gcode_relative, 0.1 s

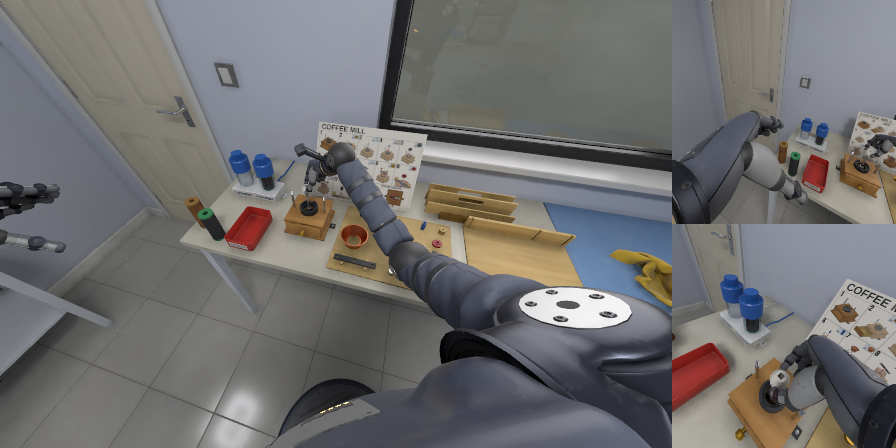R 709 -184 179, 10 41 -90, 97 -25 0, 17, tips 16 24 125, 15 68 125, 6 44 67, -10 42 61, -21 40 55. L 542 296 401, 28 -70 -65, -95 -12 -28, 96, tips 15 12 123, 21 -106 124, 4 -106 125, -13 -107 122, -28 -104 102. Base. Head -24 49. Camera 122 -32 672, 60 -27 -75, -41 -91 0

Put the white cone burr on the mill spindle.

T1 G91 G1 X0.2 Y0.1 Z-2.1 A0.0 B0.0 C0.0 S2.4
